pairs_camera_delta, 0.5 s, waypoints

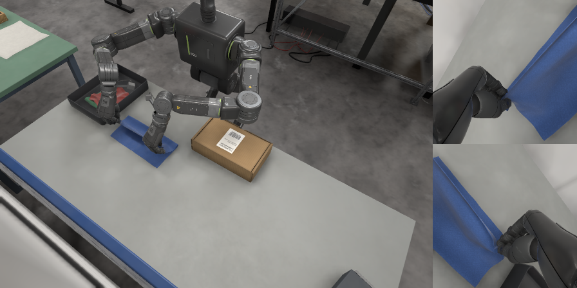R -432 -104 1259, 5 42 91, -32 87 -38, 0, tips 14 42 124, 21 51 126, 4 50 127, -13 47 122, -27 49 109. L -234 12 1183, 21 53 82, 74 -63 22, 0, tips 15 -46 123, 19 -54 126, 2 -47 125, -13 -47 121, -28 -49 109. Base. Camera 1883, 3 -59 -80

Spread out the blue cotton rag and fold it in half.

R: position x=-16 y=+37 z=+22 rotation rx=+4.6 ry=+0.8 rz=-0.4 thumb thumb_x=+6 thumb_y=+33 thumb_z=-17 index index_x=-2 index_y=-21 index_z=-10 middle middle_x=+1 middle_y=-10 middle_z=-5 ring ring_x=+0 ring_y=+1 ring_z=+0 little little_x=+0 little_y=+0 little_z=+0 | L: position x=-14 y=+39 z=+20 rotation rx=+4.5 ry=+1.4 rz=-1.3 thumb thumb_x=+5 thumb_y=-28 thumb_z=-15 index index_x=+0 index_y=+21 index_z=-9 middle middle_x=+3 middle_y=+9 middle_z=-6 ring ring_x=+0 ring_y=-1 ring_z=+0 little little_x=+0 little_y=-1 little_z=+0
